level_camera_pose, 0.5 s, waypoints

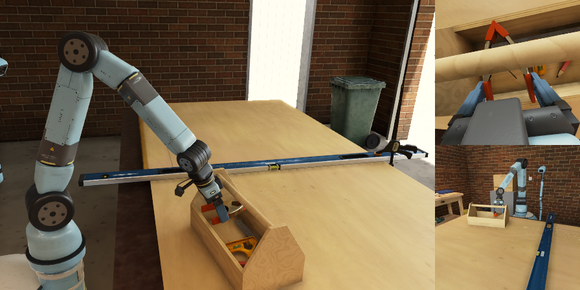R 11 631 1058, 34 93 15, 41 0 -91, 92. Camera 787, 1 35 94, 100 -2 0
R503658514534593515541500409092

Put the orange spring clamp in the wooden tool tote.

R504670516536592516542500409085
